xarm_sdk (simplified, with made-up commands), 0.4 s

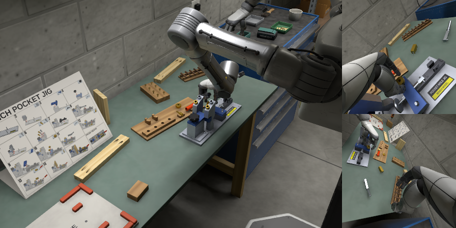R 608 -457 1057, 0 0 -100, 57 82 0, 51, tips 13 17 134, 25 85 136, 7 85 135, -11 44 71. L 529 -69 923, -1 -3 -100, -95 31 0, 17, tips 15 -27 134, 16 -75 135, 7 -47 80, -11 -44 71. Base. Camera -51 1103 1806, 45 -67 -59, -83 -55 0
right.set_servo_cartesian([608.5, -456.5, 1056.6, -179.9, 0.1, 145.3])
right.set_gripper_position(422)
right.move_thumb(13.1, 17.0, 133.9)
right.move_index(25.1, 84.9, 135.8)
right.move_middle(6.7, 84.6, 135.2)
right.move_ring(-10.9, 43.6, 71.2)
left.set_servo_cartesian([528.7, -69.4, 923.2, -180.0, -1.5, -108.1])
left.set_gripper_position(142)
left.move_thumb(14.7, -27.1, 134.1)
left.move_index(16.4, -74.6, 135.3)
left.move_middle(7.1, -46.6, 79.9)
left.move_ring(-10.6, -43.9, 70.9)
base.move(0.0, 0.0, 0.0)

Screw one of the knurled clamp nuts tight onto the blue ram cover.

right.set_servo_cartesian([608.8, -457.6, 1056.5, -179.9, 0.1, 145.3])
right.set_gripper_position(420)
right.move_thumb(13.0, 16.3, 133.9)
right.move_index(25.1, 84.8, 135.8)
right.move_middle(6.8, 84.9, 135.2)
right.move_ring(-10.9, 43.6, 71.3)
left.set_servo_cartesian([525.8, -67.5, 922.1, -179.9, -0.1, -63.7])
left.set_gripper_position(136)
left.move_thumb(14.6, -27.6, 134.0)
left.move_index(15.9, -74.9, 135.1)
left.move_middle(6.2, -47.1, 79.5)
base.move(-0.1, 0.2, 0.0)
